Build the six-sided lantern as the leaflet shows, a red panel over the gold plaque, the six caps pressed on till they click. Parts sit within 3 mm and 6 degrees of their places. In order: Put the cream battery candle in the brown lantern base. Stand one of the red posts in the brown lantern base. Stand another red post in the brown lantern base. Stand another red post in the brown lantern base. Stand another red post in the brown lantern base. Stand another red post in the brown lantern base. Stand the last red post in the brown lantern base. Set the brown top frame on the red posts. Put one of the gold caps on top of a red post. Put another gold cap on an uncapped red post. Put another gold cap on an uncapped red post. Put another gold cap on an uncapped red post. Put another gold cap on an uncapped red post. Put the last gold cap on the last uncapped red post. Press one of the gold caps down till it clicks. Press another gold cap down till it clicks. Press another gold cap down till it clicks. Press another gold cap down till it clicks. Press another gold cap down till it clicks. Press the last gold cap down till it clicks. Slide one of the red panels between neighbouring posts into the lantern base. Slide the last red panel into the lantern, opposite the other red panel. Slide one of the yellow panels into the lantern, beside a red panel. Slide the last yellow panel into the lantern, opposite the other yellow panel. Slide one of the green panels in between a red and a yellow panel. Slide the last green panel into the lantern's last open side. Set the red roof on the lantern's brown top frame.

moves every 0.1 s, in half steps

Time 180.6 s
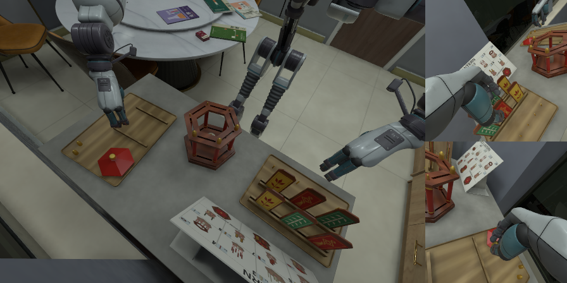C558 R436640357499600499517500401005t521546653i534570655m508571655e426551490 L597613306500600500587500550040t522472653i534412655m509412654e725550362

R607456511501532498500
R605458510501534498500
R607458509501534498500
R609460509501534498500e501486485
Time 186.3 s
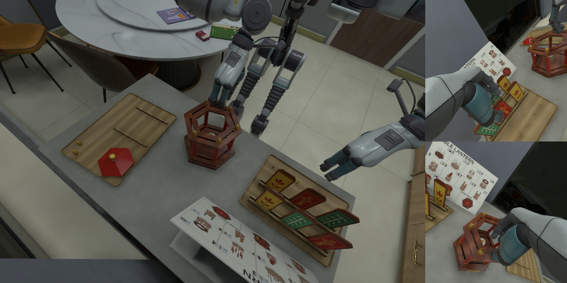C558 R520619367497600500441498419028t522534653i534582654m509582655e440541443 L597613306500600500586500550040t522472653i534412655m509412654e725551362

R386502485501510498500e461498584
R380512485501512498500e463504585
R380516485498514499500e470508577
R382520485498514499500e474512572
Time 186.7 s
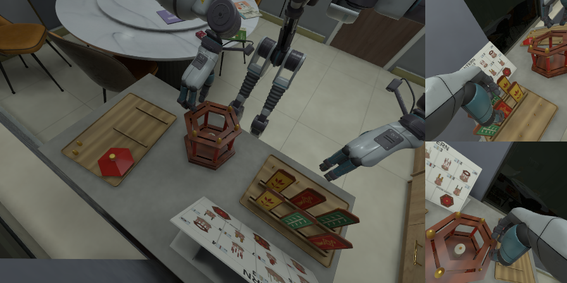C558 R496621364498600501434499425028t521534653i534582654m509582655e432542459 L597613306500600500586500550040t522472653i534412655m509412654e725551362

R382520485498516499500e480512563
R383522484500516500500e486512550
R382526485500518500500e489514543
R385528484497518501500e492514535
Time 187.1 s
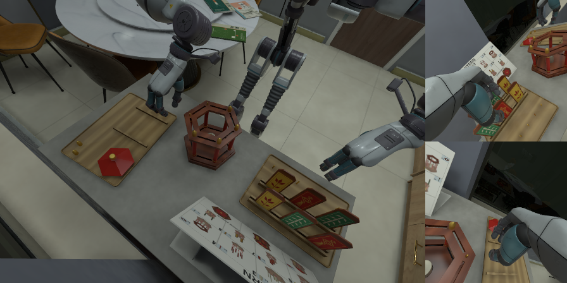C558 R473626360499600501426500433028t521534653i534582654m509582655e429544470 L597613306500600500586500550040t522472653i534412655m509412654e725550362

R384532486497518501500e490516533
R385530484497518501500e493516525
R385532484498518499500e495518520
R387530483498518499500e498516512
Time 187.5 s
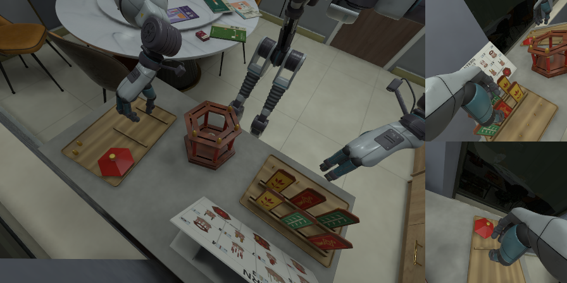C558 R453632357499600501419500441028t521534653i534582654m509582655e428547475 L597613306500600500586500550040t522472653i534412655m509412654e725551362

R386534485500518500500e498516506
R386536485499518502500e500518500
R386540485497516501500e501520496
R389540484497516501500e503520491
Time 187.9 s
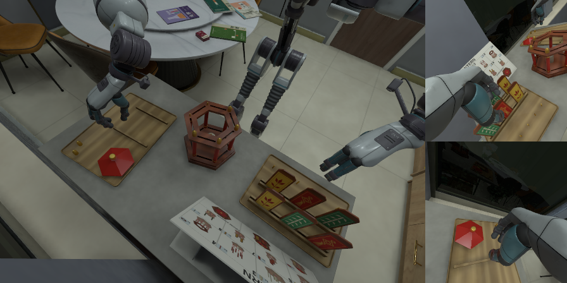C558 R427640353500600501412500453028t521534653i534582654m509582655e428551475 L597613306500600500586500550040t522472653i534412655m509412654e725551362

R388544486497516501500e504522484
R391546484499514502500
R391548484499512502500
R395552484497512501500
